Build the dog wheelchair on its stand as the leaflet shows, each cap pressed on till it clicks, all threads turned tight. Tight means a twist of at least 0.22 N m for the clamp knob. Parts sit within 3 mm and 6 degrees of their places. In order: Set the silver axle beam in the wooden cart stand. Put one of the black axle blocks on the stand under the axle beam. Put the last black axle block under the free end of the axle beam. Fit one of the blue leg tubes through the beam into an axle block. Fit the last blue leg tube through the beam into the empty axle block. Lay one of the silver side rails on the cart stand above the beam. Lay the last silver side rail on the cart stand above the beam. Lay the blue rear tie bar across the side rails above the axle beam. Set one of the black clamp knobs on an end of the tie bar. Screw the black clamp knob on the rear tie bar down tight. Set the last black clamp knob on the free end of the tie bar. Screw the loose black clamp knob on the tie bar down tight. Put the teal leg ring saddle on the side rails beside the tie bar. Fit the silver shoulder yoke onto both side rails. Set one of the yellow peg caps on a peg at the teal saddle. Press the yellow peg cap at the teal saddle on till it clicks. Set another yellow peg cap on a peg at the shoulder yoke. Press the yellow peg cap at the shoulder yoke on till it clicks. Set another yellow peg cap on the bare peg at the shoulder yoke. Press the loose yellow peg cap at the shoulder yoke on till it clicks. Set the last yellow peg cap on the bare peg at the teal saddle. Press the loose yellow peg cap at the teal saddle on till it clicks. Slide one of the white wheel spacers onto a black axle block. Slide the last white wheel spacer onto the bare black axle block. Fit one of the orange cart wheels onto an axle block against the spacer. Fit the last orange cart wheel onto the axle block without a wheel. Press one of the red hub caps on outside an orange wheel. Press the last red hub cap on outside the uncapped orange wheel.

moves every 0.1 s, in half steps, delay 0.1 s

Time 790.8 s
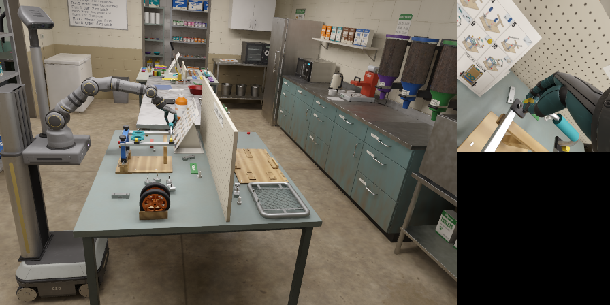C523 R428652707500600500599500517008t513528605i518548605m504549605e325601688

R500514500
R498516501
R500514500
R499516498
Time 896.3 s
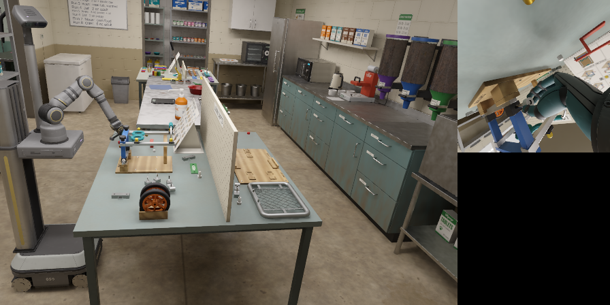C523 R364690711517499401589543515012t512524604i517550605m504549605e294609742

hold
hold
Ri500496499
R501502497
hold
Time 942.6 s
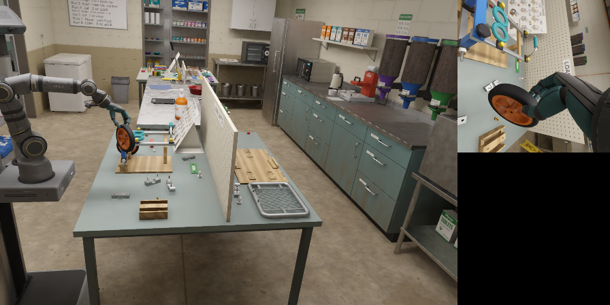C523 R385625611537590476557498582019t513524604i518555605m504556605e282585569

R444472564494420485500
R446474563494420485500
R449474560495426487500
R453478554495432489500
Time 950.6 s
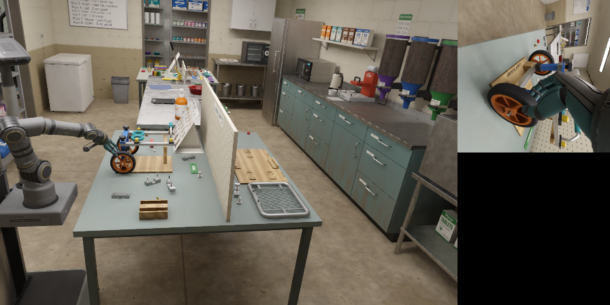C523 R368677643557582510484499599019t513524604i518555605m504555605e294621558

hold
hold
hold
hold
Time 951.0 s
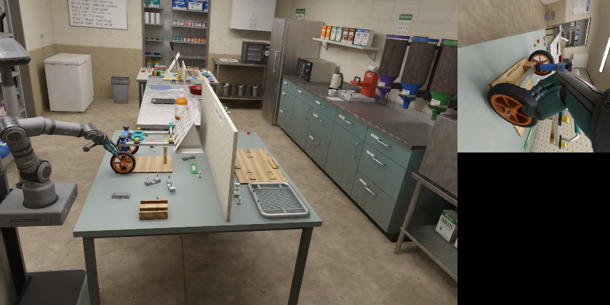C523 R368677643557582510484499599019t513524604i518555605m504555605e294621558

hold
hold
hold
hold
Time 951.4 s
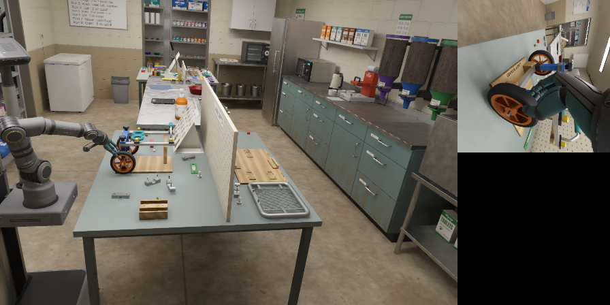C523 R368677643557582510484499599019t513524604i518555605m504555605e294621558

Rt501517495i499487495
Rt500509498i499493498m500497499
Rt500501500i500501500m500501500
Rt500499500
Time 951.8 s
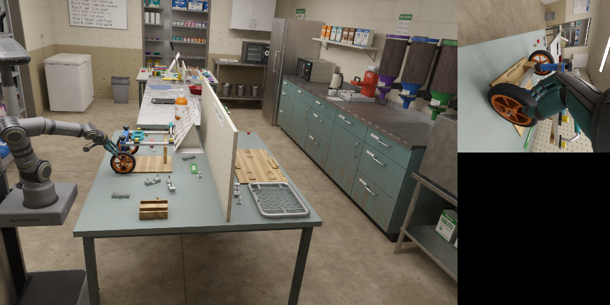C523 R368677643557582510484499599020t512522604i517555605m504556605e294621558

Ri500502500m500502500
Rt500498500i500502500m500502500
Rt500498500i500503500m500503500
Rt500492500i500508500m500508500
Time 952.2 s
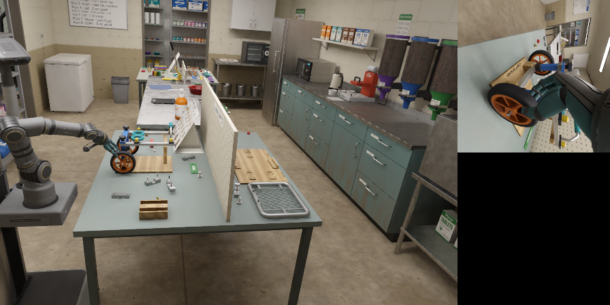C523 R368677643557582510484499599025t512520604i518558605m504558605e294621558

hold
Rt500495500
hold
hold
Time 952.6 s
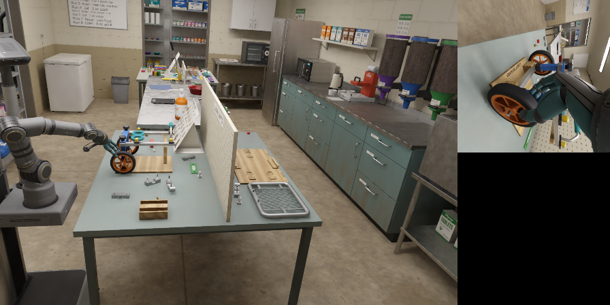C523 R368677643557582510484499599038t512514604i518565605m503565605e294621558

hold
R495490498
R483470496
R476444495
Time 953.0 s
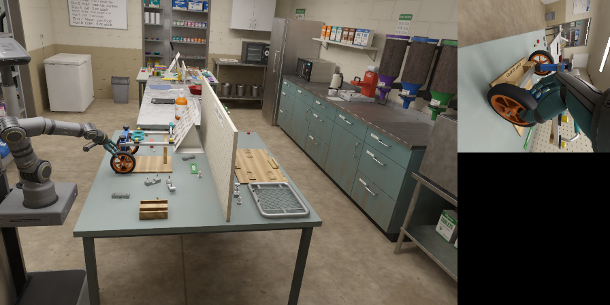C523 R367675643557582510484499599039t512514604i518565605m503565605e293621557

R478418494
R485394495
R492374497
R499358498
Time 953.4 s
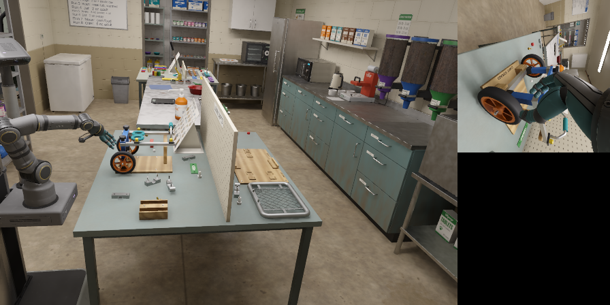C523 R364663642557582510484499599039t512514604i518565605m503565605e289622556

R504350500
R517362504502508506500
R536386509505522513500
R559422517508538525500
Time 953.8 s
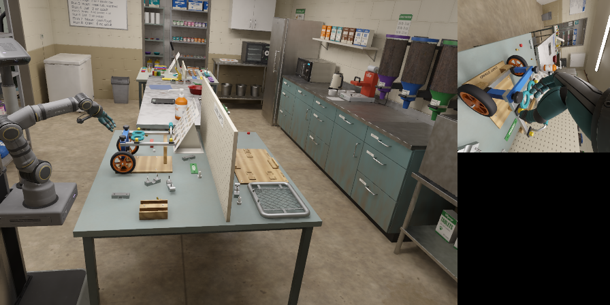C523 R366637642555583509488498599039t512514604i518565605m503565605e290619562

R578454522512552534500
R593478526512562540500
R601490525513566542500
R604496526514568544500
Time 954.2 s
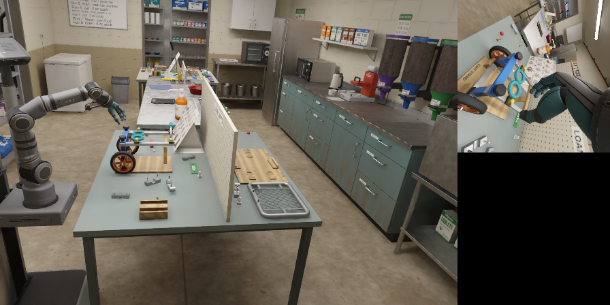C523 R378631646537593499521493598039t512514604i518565605m503565605e296614580

R606496525516568543500
R603496524515566541500
R596498523513562538500
R580500521511552532500
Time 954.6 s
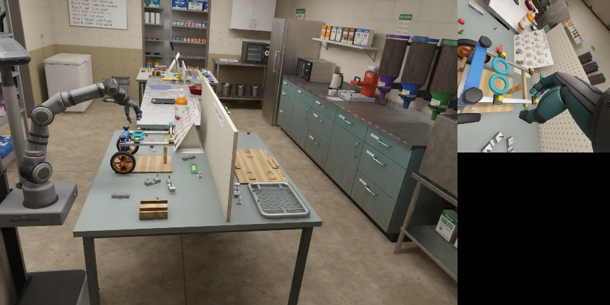C523 R394631650512599498557495582039t512514604i518565605m503565605e310617602

R560502514507538523500
R538502508504524516500
hold
hold
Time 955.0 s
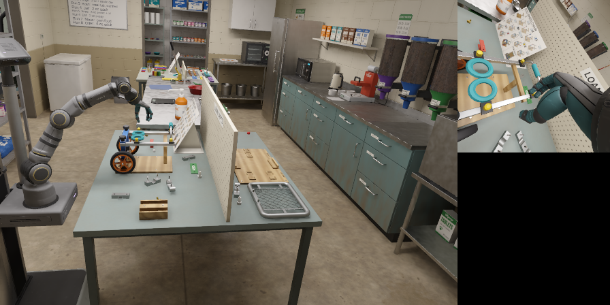C523 R402631652501600499571500571039t512514604i518565605m503565605e320623609

R502498499
hold
hold
B500501500
B499508499
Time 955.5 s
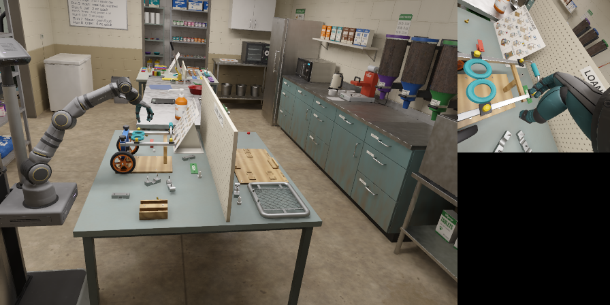C523 R402631652500600500571500570039t512514604i518565605m503565605e322624609

B498522497
B496538494
B495550493
B494556492
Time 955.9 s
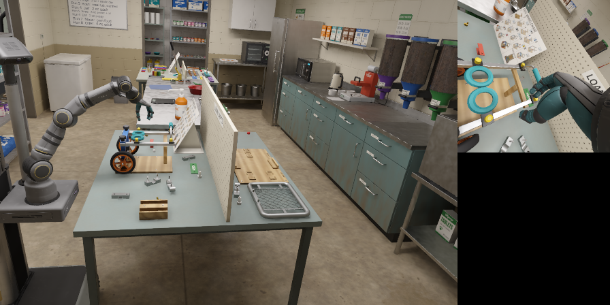C523 R400631661500600500572500569039t512514604i518565605m503565605e320624617

B495557492
B495554492
B496545494
B497531496
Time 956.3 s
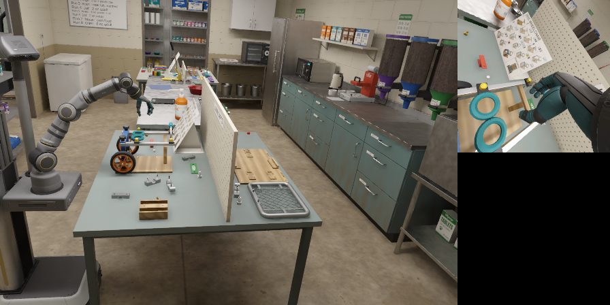C523 R396631682500600500574500568039t512514604i518565605m503565605e315624639

B498515498
B499505505
B498504518
B495509534
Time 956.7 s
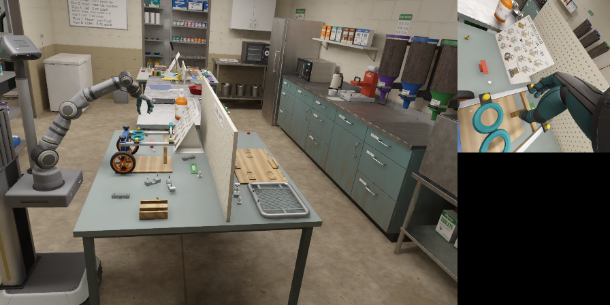C523 R394631689500600500573500569039t512514604i518565605m503565605e312624648

B492514549
B490518560
B490520568
B489522573
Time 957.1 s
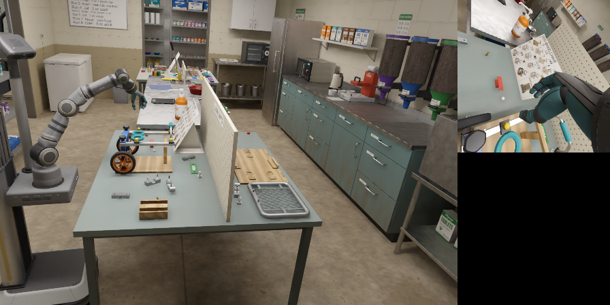C523 R376631715500600500560500580039t512514604i518565605m503565605e303624661

B488522575
B488521572
B490518565
B492515555
